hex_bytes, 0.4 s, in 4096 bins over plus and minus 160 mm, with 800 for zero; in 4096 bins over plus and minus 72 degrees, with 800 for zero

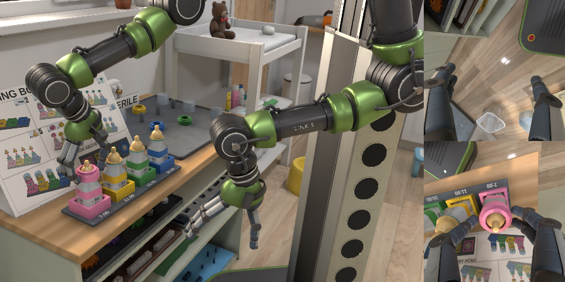R -271 476 852, 0 100 0, -61 0 -79, 56, tips 0 -37 145, 12 37 147, -12 36 146. L 50 545 710, -30 95 -5, 94 30 16, 126, tips 0 75 145, 12 -74 147, -12 -74 147. Base. Camera 592, 2 41 91, 100 -5 0

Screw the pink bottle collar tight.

80280480D7D3803740844800800800800800800800800800800800800800800800000800800800800800800800800800800800800
